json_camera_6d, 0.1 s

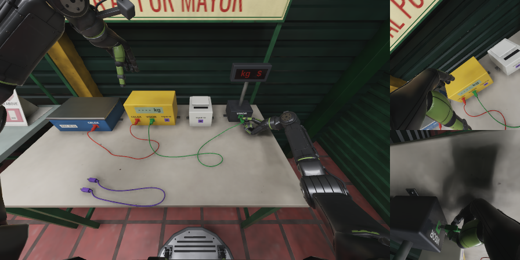R 279 -53 746, -73 -45 51, -5 78 62, 1, tips 15 36 125, 16 59 126, 7 44 66, -10 42 58, -21 40 53. L -222 -186 439, 0 70 71, 0 71 -70, 96, tips 15 12 123, 21 -106 124, 4 -106 125, -13 -107 122, -28 -104 102. Base. Camera 1342, 0 -70 -71
{"right": {"position": [0.279, -0.053, 0.746], "rotation": [0.681, -0.429, 0.593, -0.050, 0.781, 0.622], "gripper": 0.001, "thumb": [0.015, 0.036, 0.125], "index": [0.016, 0.059, 0.126], "middle": [0.007, 0.044, 0.066], "ring": [-0.010, 0.042, 0.058], "little": [-0.021, 0.040, 0.053]}, "left": {"position": [-0.222, -0.186, 0.439], "rotation": [1.000, -0.001, 0.001, 0.002, 0.712, -0.702], "gripper": 0.096, "thumb": [0.015, 0.012, 0.123], "index": [0.021, -0.106, 0.124], "middle": [0.004, -0.106, 0.125], "ring": [-0.013, -0.107, 0.122], "little": [-0.028, -0.104, 0.102]}, "base": [0.000, 0.000, 0.000]}

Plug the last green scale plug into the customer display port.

{"right": {"position": [0.279, -0.054, 0.748], "rotation": [0.682, -0.433, 0.589, -0.046, 0.779, 0.625], "gripper": 0.000, "thumb": [0.016, 0.043, 0.123], "index": [0.017, 0.052, 0.124], "middle": [0.006, 0.044, 0.066], "ring": [-0.010, 0.042, 0.058], "little": [-0.021, 0.040, 0.054]}, "left": {"position": [-0.222, -0.186, 0.439], "rotation": [1.000, -0.001, 0.002, 0.002, 0.712, -0.702], "gripper": 0.096, "thumb": [0.015, 0.012, 0.123], "index": [0.021, -0.106, 0.124], "middle": [0.004, -0.106, 0.125], "ring": [-0.013, -0.107, 0.122], "little": [-0.028, -0.104, 0.102]}, "base": [0.000, 0.000, 0.000]}
